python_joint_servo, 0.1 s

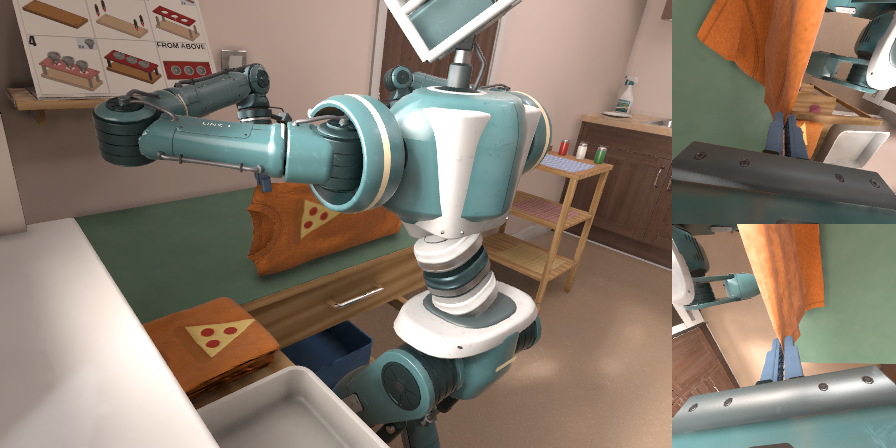R joints 97 55 -82 118 114 -107 -25, 329 -215 226, -28 -1 -96, 96 6 -28, 4. L joints 95 60 -81 125 116 -106 -17, 298 225 224, -28 0 -96, -96 -5 28, 5. Torso joints 354. Base. Camera -465 638 516, 72 -57 -39, -60 -80 7
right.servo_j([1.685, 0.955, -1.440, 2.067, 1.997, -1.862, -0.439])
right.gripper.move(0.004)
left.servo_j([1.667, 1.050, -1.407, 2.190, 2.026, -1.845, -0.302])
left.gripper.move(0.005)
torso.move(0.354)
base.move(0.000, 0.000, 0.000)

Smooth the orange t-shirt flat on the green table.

right.servo_j([1.662, 0.959, -1.449, 2.071, 1.979, -1.846, -0.448])
right.gripper.move(0.000)
left.servo_j([1.646, 1.052, -1.416, 2.196, 2.003, -1.832, -0.307])
left.gripper.move(0.006)
